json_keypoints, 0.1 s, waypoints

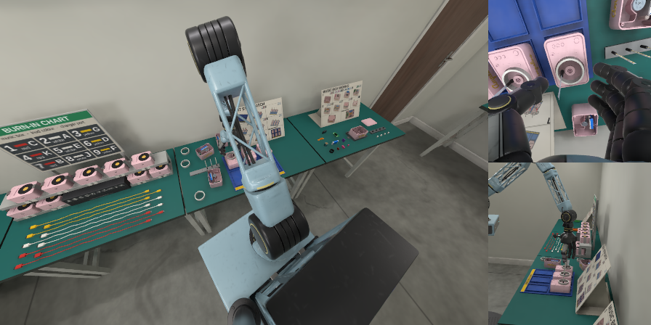R 648 -178 931, 1 0 -100, 46 89 1, 68, tips 0 -47 176, 30 45 178, 0 45 178, -30 45 178. Camera 1 161 1745, 49 -34 -80, -57 -82 0
{"arm": {"points": [647.1, -179.0, 1051.2, 627.6, -217.6, 930.9, 668.5, -139.2, 931.6], "thumb": [0.0, -46.7, 175.9], "index": [30.3, 44.8, 178.3], "middle": [0.0, 45.0, 178.0], "ring": [-30.3, 45.0, 178.3]}}

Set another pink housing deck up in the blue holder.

{"arm": {"points": [647.0, -179.2, 1080.5, 627.3, -218.0, 960.2, 668.3, -139.3, 960.8], "thumb": [0.0, -47.8, 175.9], "index": [30.3, 44.7, 178.4], "middle": [0.0, 44.6, 177.9], "ring": [-30.3, 44.6, 178.2]}}
